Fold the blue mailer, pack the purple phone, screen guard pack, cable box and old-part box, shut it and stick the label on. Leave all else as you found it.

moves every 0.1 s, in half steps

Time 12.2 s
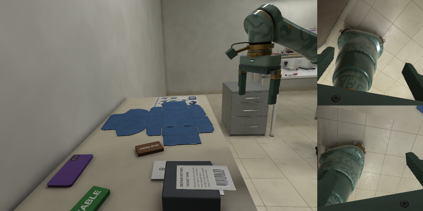C517 R571542388500600499472501596110e639513387 L597535310501600500472500596110e642496255

hold
B500499500
B501495498
B502490497
L499500504 B502485495
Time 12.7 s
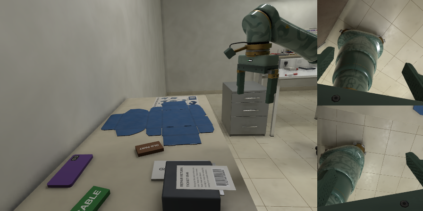C517 R570542391500600500473500596110e639513389 L596535313501600501472500596110e640496258

B503480493
B504475492
B504470491
B505466489
B505462488
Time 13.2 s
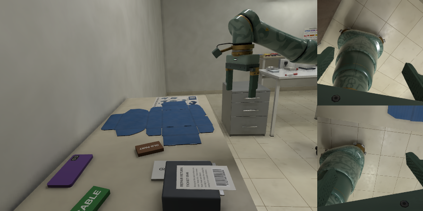C517 R566542410500600499476500597110e635513403 L589535330501600501476500597110e632496272

B506458487
B506454485
B507451484
B507449484
B507447483
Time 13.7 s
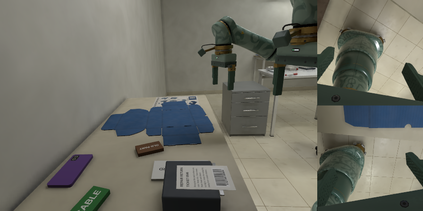C517 R561542440500600499482501598110e629513429 L579535359501600500481500598110e619496298

R502498500 B508445482
B508443481
B508442481
B508441481
B508441482
